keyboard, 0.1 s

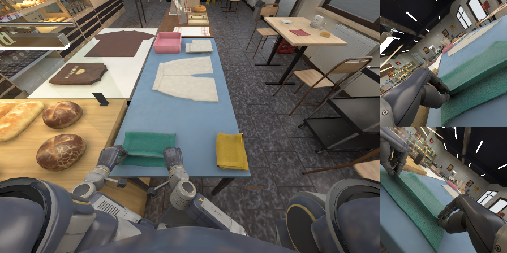R -103 585 246, -17 87 47, -28 -50 82, 0, tips 14 38 125, 22 53 126, 7 52 126, -13 47 121, -27 49 110. L -324 584 256, 0 87 50, -1 50 -87, 1, tips 16 -35 125, 22 -50 126, 5 -52 126, -13 -47 122, -27 -49 110. Base. Head 0 54. Camera 615, 0 81 58, 100 0 0

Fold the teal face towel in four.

R> a1 r2 L> r2 k1 x1
